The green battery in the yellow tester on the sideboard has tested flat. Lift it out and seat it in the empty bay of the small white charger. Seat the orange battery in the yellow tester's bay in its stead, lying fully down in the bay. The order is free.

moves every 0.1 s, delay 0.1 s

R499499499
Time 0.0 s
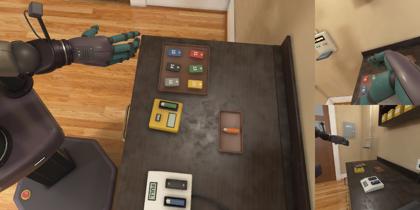C565 R476645366537549579593486465096t515488623i521606624m504606625r487607622l472604602e387561295

Rm500498500
Ri498500500m500481499r500489501l500498501
R499500499i496500500m500456485r500458494l502476507
Ri495500500m502445462r502437467l506446496
Rm502459456r503450448l507439468
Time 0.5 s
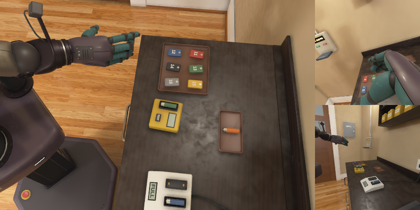C565 R476645366537549579593486465086t515488623i518605624m504572617r487576620l473589608e387561294

Ri498500500m502483469l505462455
Rl501489465
Rm500499494l500500486
Rt500501500i500499500m500500496r500501495l500501494
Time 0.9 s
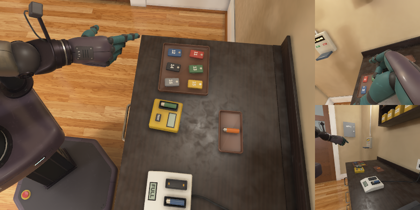C565 R476645366537549579593487465072t515488623i515605624m506544578r490540571l478538564e387561295

R503504497500503501500t500512501i500489501
R509511493499508503500t500514501i500488501
R514519490499514506500t500513499i500485495r500500499
R517523488498517507500t500511493i500486487
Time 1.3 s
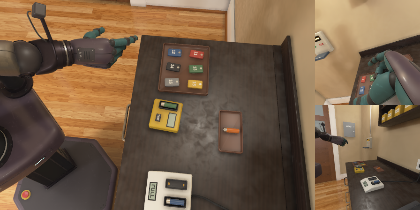C565 R478647365540550577591488461054t515500624i516594625m506544575r490541566l478539560e389561295

R518524488497519508500t500513485i500487484
R518524488497520509500t501510485i501490488
R517523489497521509500t501511489i501490495
R516522489497521509500t501511495i501490499
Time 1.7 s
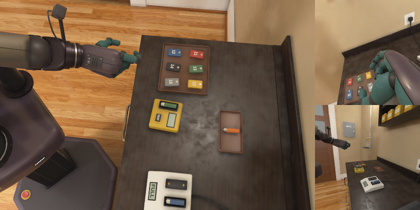C565 R485655361551556566581495442030t516515609i516576608m506544575r490540566l478539560e398561301

R516521490497521509500t501509498i501495500
R516521490497521509500t500503500i500496500
R515520491497520509500i500498500
R515520491497520509500t500499500
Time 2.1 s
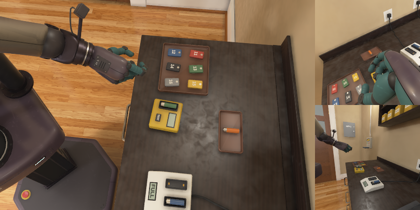C565 R491663357558564550565501424017t517524607i517568608m506544574r490540566l478539560e408563307

R515520491497520509500t500503500
R516520490497521509500t500501499i500498499m500500499r500500499l500500499
R516520490497521509500t500504499i501495498m500500497r500500497l501501498
R517520490497521509500t500501499i500499499m501500500r500499500l501500500
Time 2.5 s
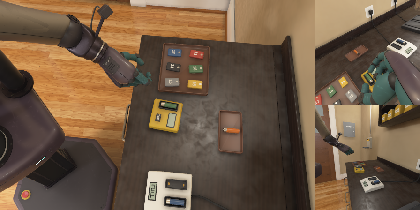C565 R497670353561572533544504410015t517525606i517567608m506544574r490540566l478539559e418566313

R517520490497520509500t501501500i500502500m500500501r500500501l500500501
R517521490498520509500
R518521490498520509500
R518522490498521509500e532523518
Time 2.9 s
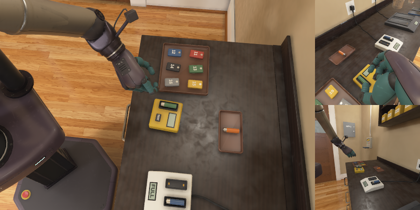C565 R503678349559579517521505402014t518527606i517567607m506543574r490540566l478539560e429571319

R520523489497520509500
R521525489497520509500
R520525488497519509500
R519523489498517508500
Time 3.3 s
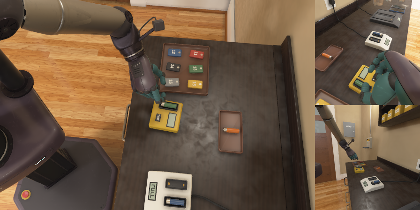C565 R509685346553585502500503400014t518527606i518567607m506544574r490540566l478539560e440579324

R514516491499512505500
R507509495
hold
R499500499
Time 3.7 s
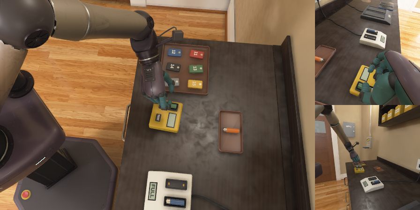C565 R514692342546588493483501401014t518527606i518567607m506544574r490540566l478539560e449587326

hold
hold
hold
hold
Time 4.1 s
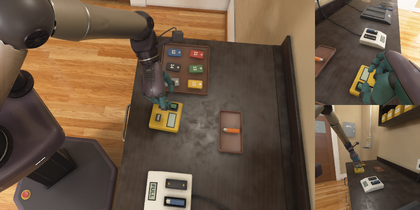C565 R514692342547588493483501401014t518527606i518567607m506544574r490540566l478539560e449587326

R499499499
R499498499
hold
hold
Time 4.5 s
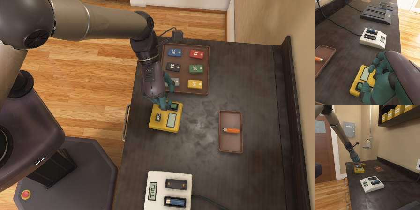C565 R514692342547588493484501401014t518527606i518567607m506544574r490540566l478539560e449587326

hold
R498508500
R497516501499500500500
R496527501
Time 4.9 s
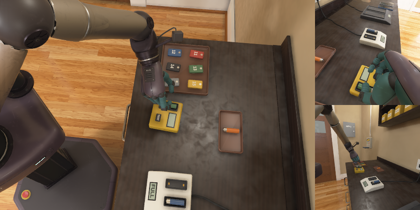C565 R514693342547588493483501401014t518527606i518567607m506544574r490540566l478539560e449587326

R497531502
R497530501
R497525501t500505500i500496500
R498518500e505511509
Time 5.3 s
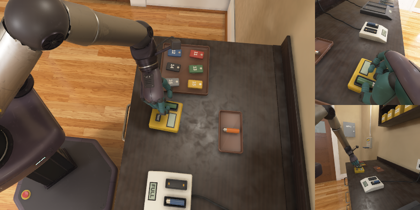C565 R513702343546588492483500401014t518527606i518567607m506544574r490540566l478539560e453593329

R498513500i500496500
Ri501496500
Rt500501500i501496500
Rt500501500i501496500
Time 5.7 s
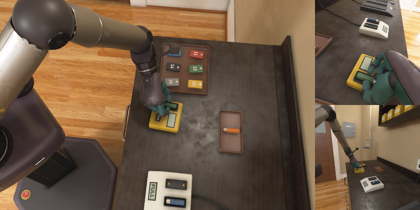C565 R513707343547588492483500401006t518532606i518562607m506543574r490540566l478539560e454596332

Rt500502500i500496500
Rt500503500i500496500
Rt500503500i500496500
Rt500500499i500499499
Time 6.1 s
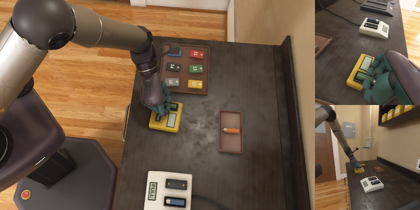C565 R513707343546588492484500401003t518533606i518559608m506543574r490540566l478539560e454596332

Rt500502498i500497498m500500498r500500498l501500498
Ri501497498m500500497r500500497l501500497
Rt501504498i501496498m500500497
R499497499m500500497r500500497l501500497
